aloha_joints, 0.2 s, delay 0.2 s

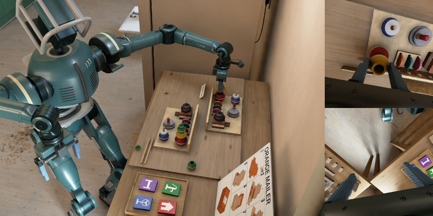R joints -21 135 29 112 -51 76 -143, 392 -278 261, 0 0 -100, 0 100 0, 110. L joints 82 79 -82 71 -91 89 22, 425 588 105, 0 0 -100, 50 -87 0, 44. Torso joints 351. Base. Camera 1112 -556 1088, -52 55 -65, 74 68 -2
[1.428, 1.371, -1.433, 1.240, -1.594, 1.561, 0.388, 0.40, -0.370, 2.350, 0.509, 1.957, -0.891, 1.329, -2.495, 1.00, 0.351, 0.000, 0.000, 0.000]

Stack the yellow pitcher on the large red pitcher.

[1.420, 1.367, -1.436, 1.237, -1.594, 1.547, 0.393, 0.35, -0.370, 2.350, 0.509, 1.956, -0.891, 1.329, -2.495, 1.00, 0.351, 0.000, 0.000, 0.000]
